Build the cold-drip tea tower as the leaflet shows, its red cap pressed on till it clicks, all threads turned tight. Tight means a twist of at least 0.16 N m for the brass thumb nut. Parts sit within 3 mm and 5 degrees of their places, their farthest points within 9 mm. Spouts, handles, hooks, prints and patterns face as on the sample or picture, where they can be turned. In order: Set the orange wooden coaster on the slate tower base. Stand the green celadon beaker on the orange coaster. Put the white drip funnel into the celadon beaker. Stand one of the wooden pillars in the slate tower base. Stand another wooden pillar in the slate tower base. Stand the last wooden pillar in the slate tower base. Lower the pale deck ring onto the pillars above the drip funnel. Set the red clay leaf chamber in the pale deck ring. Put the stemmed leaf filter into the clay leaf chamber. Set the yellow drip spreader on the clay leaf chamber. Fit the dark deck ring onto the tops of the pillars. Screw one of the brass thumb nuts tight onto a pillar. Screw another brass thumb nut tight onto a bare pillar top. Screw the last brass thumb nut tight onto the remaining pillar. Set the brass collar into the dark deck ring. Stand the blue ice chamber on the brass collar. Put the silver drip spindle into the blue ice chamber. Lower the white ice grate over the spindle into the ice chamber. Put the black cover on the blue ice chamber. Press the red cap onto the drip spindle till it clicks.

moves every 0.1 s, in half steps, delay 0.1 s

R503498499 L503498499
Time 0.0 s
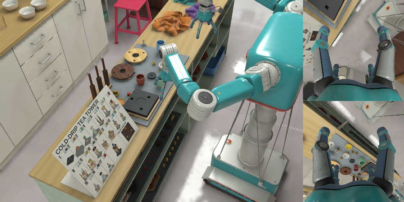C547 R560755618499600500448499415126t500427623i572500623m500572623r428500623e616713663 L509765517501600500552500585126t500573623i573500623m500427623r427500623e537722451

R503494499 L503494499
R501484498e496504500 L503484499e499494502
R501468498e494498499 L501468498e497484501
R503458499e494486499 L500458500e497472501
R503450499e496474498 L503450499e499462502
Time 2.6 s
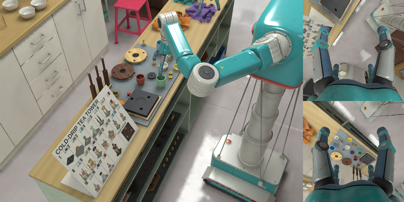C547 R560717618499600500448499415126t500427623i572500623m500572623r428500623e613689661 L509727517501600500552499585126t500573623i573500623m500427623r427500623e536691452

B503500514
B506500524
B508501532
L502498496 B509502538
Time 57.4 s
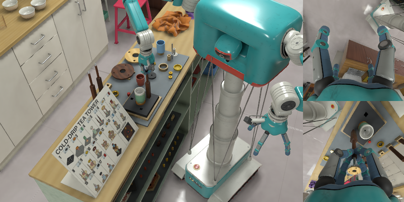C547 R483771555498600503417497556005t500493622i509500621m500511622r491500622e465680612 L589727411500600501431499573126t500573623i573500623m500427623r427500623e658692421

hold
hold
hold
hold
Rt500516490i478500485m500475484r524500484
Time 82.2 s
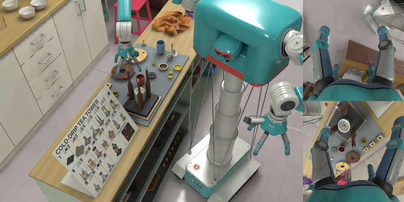C547 R459758554497600501412497548123t500432624i595500609m500568624r404500609e468673618 L589727411500600501431500573126t500573623i573500623m500427623r427500623e658692421

R476540586501458498500t500507499m500490499
R477544595501452498500t500506500m500490500
R481546594501452498500t500505500m500489500
R488546595502452501500t500506500m500488500
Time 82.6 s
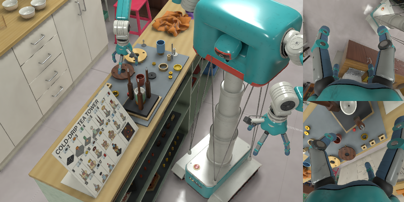C547 R454766570498600500402498521098t500444623i596500608m500555623r404500609e472676630 L589727411500600501431500573126t500573623i573500623m500427623r427500623e658692421

R491546596502450501500t500507500m500489500
R496546596501450498500t500508500m500488500
R498546595501452498500t500508500m500495500
R503546595501452498500t500507500m500495500
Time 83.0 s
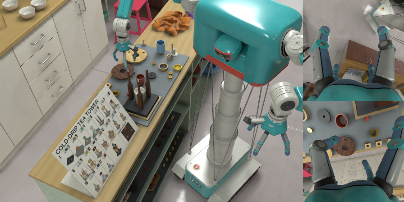C547 R452777591498600500401498485077t500451623i596500608m500542623r404500609e478678641 L589727411500600501431500573126t500573623i573500623m500427623r427500623e658692421

R507546595501450498500t500507500
R512546594500450500500
R516546594500450500500t500505500
R516546594501450498500t500502500m500495499
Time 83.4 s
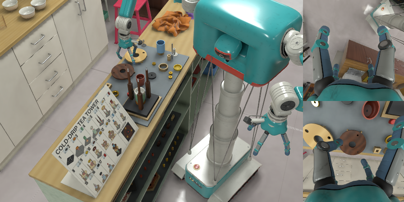C547 R453787610498600500413498451065t500460623i596500608m500538623r404500609e483679648 L589727411500600501431500573126t500573623i573500623m500427623r427500623e658692421

R515546591501450498500t500507498i499500501m500488497r502500501
R516546594500452500500t500501500i501500500m500500499r500500499
R517544592500452500500m500503500r499500499
R515544591501450498500t500498501
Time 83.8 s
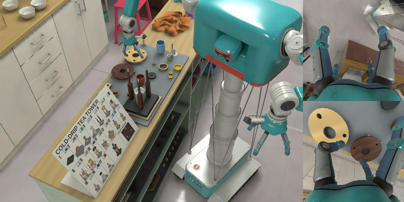C547 R457799633499600499438499421054t500465623i597500608m500532622r405500610e485681650 L589727411500600501431500573126t500573623i573500623m500427623r427500623e658692421

R515544587501452498500m500503501e495526502
R515542582500456500500e499534508
R515538576500458500500e502538512
R514532569500462500500
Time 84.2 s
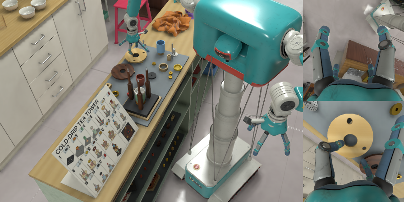C547 R459809651499600500468499405060t500463623i597500608m500536623r403500608e484688652 L589727411500600501431500573126t500573623i573500623m500427623r427500623e658692421

R512528558498470499500
R509518541498478499500
R507508520
hold
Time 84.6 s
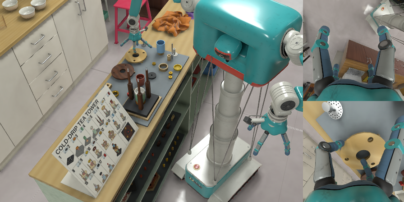C547 R461814661499600499486499401060t500463623i597500608m500537623r403500608e485693654 L589727411500600501431500573126t500573623i573500623m500427623r427500623e658692421

hold
hold
hold
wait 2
R500510500
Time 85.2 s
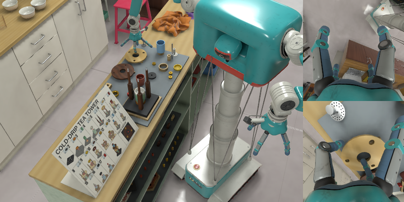C547 R461814662499600499487499401060t500463623i597500608m500537623r403500608e486693654 L589727411500600501431500573126t500573623i573500623m500427623r427500623e658692421

R500522500
R502526501
R502522501
R502512501
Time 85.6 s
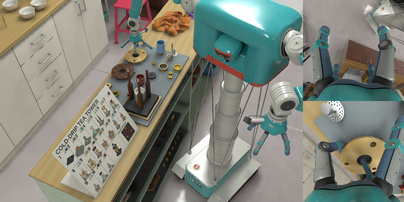C547 R461818662499600499487499401060t500463623i597500608m500537623r403500608e485697654 L589727411500600501431500573126t500573623i573500623m500427623r427500623e658692421

hold
R500498500
hold
Rt500504500m500496500
Rt500505500m500495500
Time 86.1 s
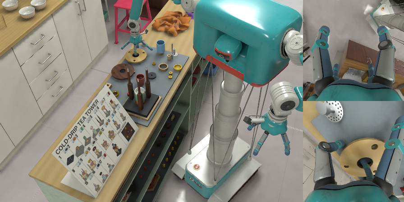C547 R461820662499600499487499401060t500463623i597500608m500536623r403500608e485699653 L589727411500600501431500573126t500573623i573500623m500427623r427500623e658692421

Rt500505500
Rt500505500m500495500
Rt500505500m500495500
Rt500505500m500495500
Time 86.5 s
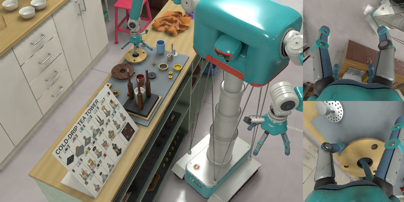C547 R461820662499600499487499401048t500469623i597500608m500531623r403500608e485699653 L589727411500600501431500573126t500573623i573500623m500427623r427500623e658692421

Rt500503500m500495500
Rt500507498i499500501m500490497r501500501
Rt500520491i497500503m500472486r504500504
Rt500531482i495500505m500459472r505500504
R500494500t500533480i494500505m500457469r505500504
R502474501i494500505m500457469r505500504
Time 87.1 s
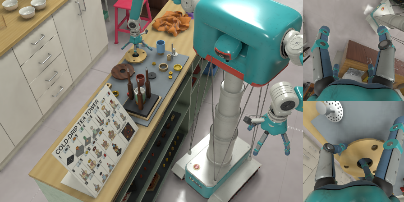C547 R461820662499600499487499401041t500473623i595500610m500528622r406500611e485699653 L589727411500600501431500573126t500573623i573500623m500427623r427500623e658692421

R502448501i495500504r505500504e511456509
R503420499i495500504r505500504e519430511
R502400494i495500503r506500504
R505396474
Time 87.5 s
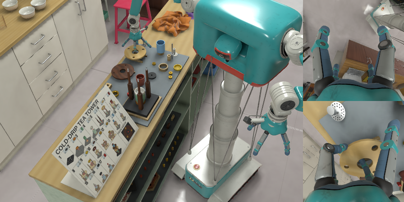C547 R462810662499600499487499401041t500474622i588500615m500528622r412500615e487689655 L589727411500600501431500573126t500573623i573500623m500427623r427500623e658692421

R505404448501498498500
R508424425501496498500i496500503r504500502
R506440409500494500500i494500503r504500502
R508448401
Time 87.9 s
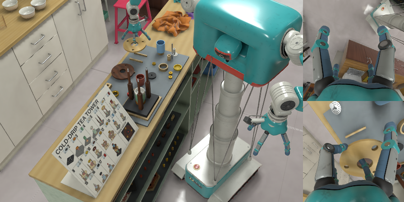C547 R463789649500600500490500401041t500474622i584500618m500528622r418500619e494669653 L589727411500600501431500573126t500573623i573500623m500427623r427500623e658692421

R509448399498496499500i499500500r504500502
R509450399498494499500i498500501r504500502
R508450401i497500501r504500502
R508450401500496500500
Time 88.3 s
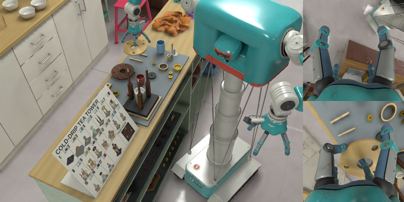C547 R465780630500600500494500400041t500474622i580500620m500528622r421500620e495665652 L589727411500600501431500573126t500573623i573500623m500427623r427500623e658692421

R509450399498494499500
R509450399498494499500
R509450399498496499500
R509450399498496499500
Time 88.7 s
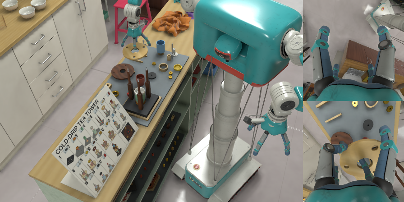C547 R466769609500600500497500400041t500474622i576500621m500528622r424500622e495665651 L589727411500600501431500573126t500573623i573500623m500427623r427500623e658692421

R509450399498494499500
R509450399500494500500
R510450400500494500500
R510450400498494499500
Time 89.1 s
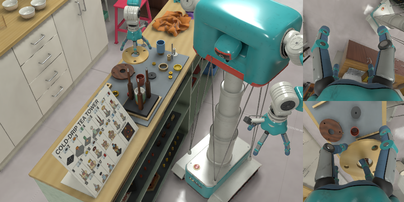C547 R468759587500600500501500400041t500474622i576500621m500528622r424500622e487675650 L589727411500600501431500573126t500573623i573500623m500427623r427500623e658692421

R510454402498494499500
R509480404
R509512414500496500500
R508536447
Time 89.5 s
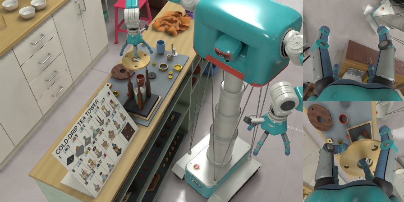C547 R470751566500600499505499400041t500474622i576500621m500528622r424500622e474692639 L589727411500600501431500573126t500573623i573500623m500427623r427500623e658692421

R504544480500498500500
R504530500
hold
hold
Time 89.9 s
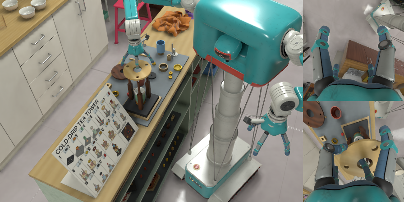C547 R471759559501600500507500400041t500474622i576500621m500528622r424500622e470702631 L589727411500600501431500573126t500573623i573500623m500427623r427500623e658692421

hold
hold
hold
hold
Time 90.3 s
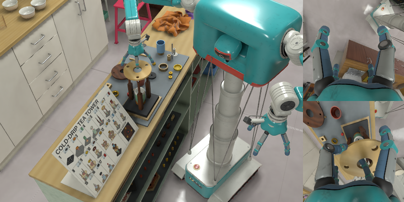C547 R471759559500600499507499400041t500474622i576500621m500528622r424500622e470702632 L589727411500600501431500573126t500573623i573500623m500427623r427500623e658692421

hold
R499510502497498501500
R496522505495496502500
R498526506
R501524503
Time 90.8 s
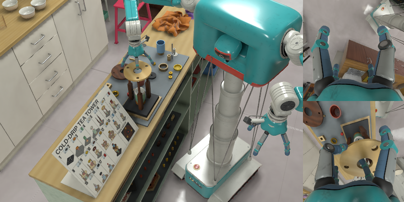C547 R470762559500600498508498400041t500474622i576500621m500528622r424500622e470703633 L589727411500600501431500573126t500573623i573500623m500427623r427500623e658692421

R502526501499500502500e500508496
R500528500i499500501m500456468r501500500
R500534500
R502544501
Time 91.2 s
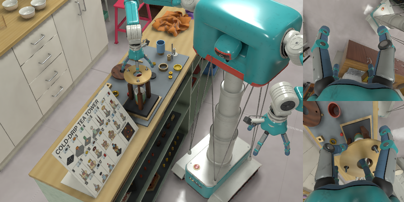C547 R470768559499600497509497400041t500474622i576500621m500528622r424500622e471705633 L589727411500600501431500573126t500573623i573500623m500427623r427500623e658692421

R502548501
R502548501
R502548501
R501544503
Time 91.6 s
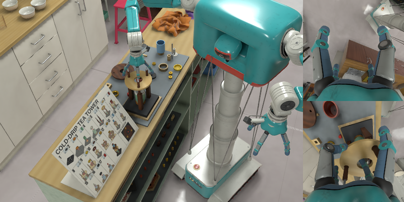C547 R470778559499600497508497400041t500474622i575500622m500528622r425500622e471711632 L589727411500600501431500573126t500573623i573500623m500427623r427500623e658692421

R500532500
R500522500
R502510501
hold
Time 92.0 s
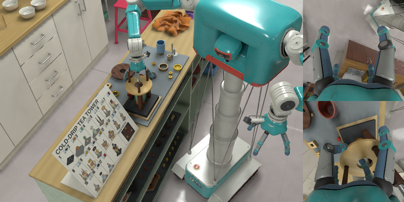C547 R470786559499600497508497400041t500474622i575500622m500528622r425500622e471715631 L589727411500600501431500573126t500573623i573500623m500427623r427500623e658692421

hold
Rt500524488m500464479
Rt500509497m500486495
Rt500499500m500501500
Rt500498500m500502500
Rt500497500m500502500
Rt500496500m500503500
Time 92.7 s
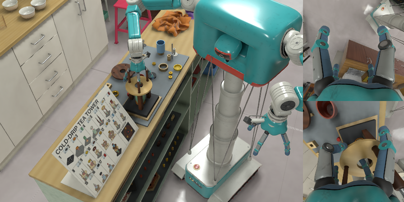C547 R470787559499600497508497400046t500472622i575500622m500531623r425500622e472715631 L589727411500600501431500573126t500573623i573500623m500427623r427500623e658692421

Rt500494500i510500494m500505500r490500495
R500496500i513500493r488500494
Ri514500492r485500491
Ri513500491r489500492
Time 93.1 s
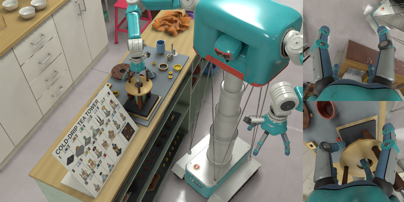C547 R470787559499600497508497400056t500466622i584500617m500535623r416500618e472715631 L589727411500600501431500573126t500573623i573500623m500427623r427500623e658692421

R502494501t500499501r491500493
R502482501i506500495r494500495
R499464502i504500497r496500497
R500442500
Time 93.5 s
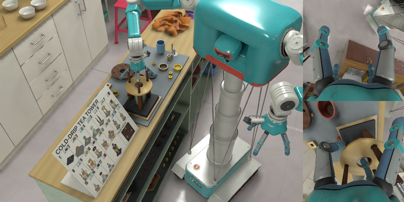C547 R470784559499600497508497400058t500464623i594500610m500536623r406500610e471715631 L589727411500600501431500573126t500573623i573500623m500427623r427500623e658692421

R500426500r499500499
R502422501
R501424503i501500499
R502438501
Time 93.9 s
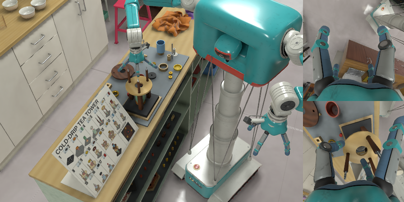C547 R470770559499600497509497400058t500464623i595500609m500536623r404500609e471707632 L589727411500600501431500573126t500573623i573500623m500427623r427500623e658692421

R500456500
R500476500
R502490501
hold
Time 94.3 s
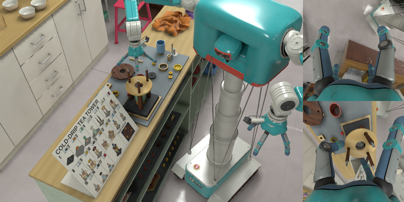C547 R470762559499600497509497400058t500464623i595500609m500536623r404500609e471702633 L589727411500600501431500573126t500573623i573500623m500427623r427500623e658692421

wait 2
Rt500495502i498500502m500505502r503500503
Rt500483503i491500507m500517503r510500508
Rt500474502i483500511m500529502r518500512
Rt500471498i480500511m500531498r520500512
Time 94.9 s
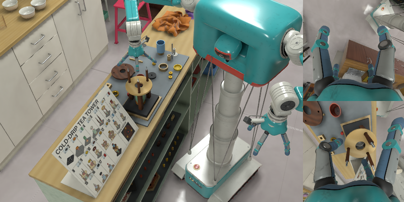C547 R470762559499600497508497400077t500454626i591500613m500545625r409500613e471702633 L589727411500600501431500573126t500573623i573500623m500427623r427500623e658692421

Rt500480497i485500508m500523497r515500508
Rt500487497
Rm500505499
hold
